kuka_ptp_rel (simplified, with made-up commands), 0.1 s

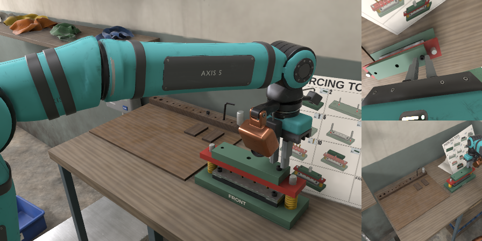R joints 40 4 95 0 80 167, 549 -410 139, 0 0 -100, -45 -89 0, 18. Base. Camera -111 -486 572, 81 39 -45, 40 -91 -6

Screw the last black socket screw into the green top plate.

PTP_REL {A1 -1.00, A2 0.22, A3 -0.65, A4 0.01, A5 0.42, A6 -5.16}
